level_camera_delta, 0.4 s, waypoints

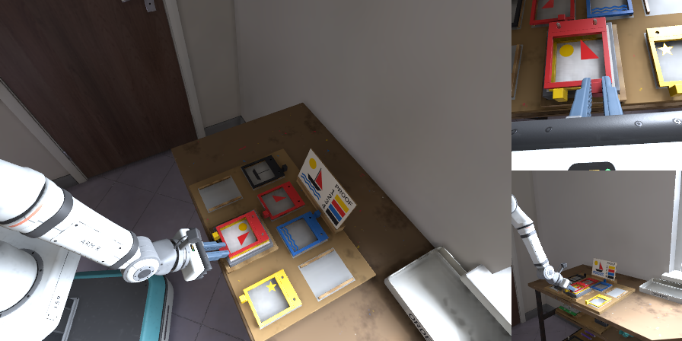R -91 704 260, 66 68 33, 45 0 -90, 13. Base. Camera 1548, 0 81 59, 100 0 0

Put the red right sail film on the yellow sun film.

R500509500500500500487 B500500500
